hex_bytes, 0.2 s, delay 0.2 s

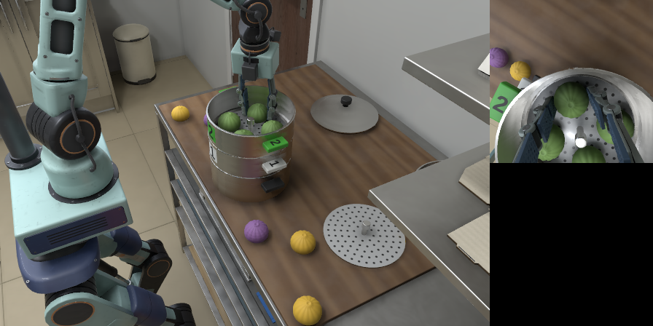R 25 597 872, 5 99 13, 95 0 -32, 53. Base. Camera 789, -1 67 75, 100 1 0

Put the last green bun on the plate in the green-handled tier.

8068007FC80080080081E800800800
